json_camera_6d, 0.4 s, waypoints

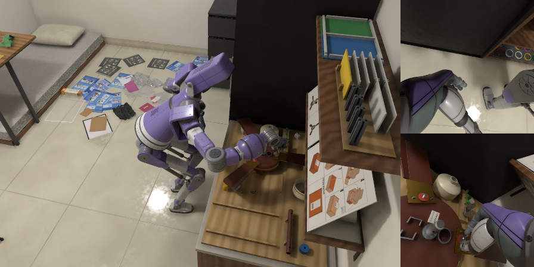R 424 105 1723, 18 78 60, 59 -57 57, 7, tips 14 31 125, 15 62 125, 6 44 75, -10 40 66. L -35 -6 2471, -58 81 5, -66 -43 -62, 96, tips 15 12 123, 21 -106 124, 4 -106 125, -13 -107 122. Base. Camera 2181, -1 -71 -71
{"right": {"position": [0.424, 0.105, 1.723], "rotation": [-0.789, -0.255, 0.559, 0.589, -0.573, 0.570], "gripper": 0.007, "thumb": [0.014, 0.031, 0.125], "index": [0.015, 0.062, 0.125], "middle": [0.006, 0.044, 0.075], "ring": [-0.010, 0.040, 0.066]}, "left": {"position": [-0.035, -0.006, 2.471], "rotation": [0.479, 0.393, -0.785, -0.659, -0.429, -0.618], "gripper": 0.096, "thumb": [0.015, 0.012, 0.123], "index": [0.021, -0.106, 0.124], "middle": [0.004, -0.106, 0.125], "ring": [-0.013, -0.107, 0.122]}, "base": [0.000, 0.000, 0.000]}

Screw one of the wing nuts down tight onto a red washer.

{"right": {"position": [0.423, 0.103, 1.723], "rotation": [-0.900, -0.103, 0.423, 0.380, -0.659, 0.649], "gripper": 0.000, "thumb": [0.031, 0.042, 0.121], "index": [0.014, 0.059, 0.124], "middle": [0.006, 0.044, 0.074], "ring": [-0.010, 0.040, 0.067]}, "left": {"position": [-0.036, -0.007, 2.471], "rotation": [0.479, 0.393, -0.785, -0.659, -0.429, -0.617], "gripper": 0.096, "thumb": [0.015, 0.012, 0.123], "index": [0.021, -0.106, 0.124], "middle": [0.004, -0.106, 0.125], "ring": [-0.013, -0.107, 0.122]}, "base": [0.000, 0.000, 0.000]}
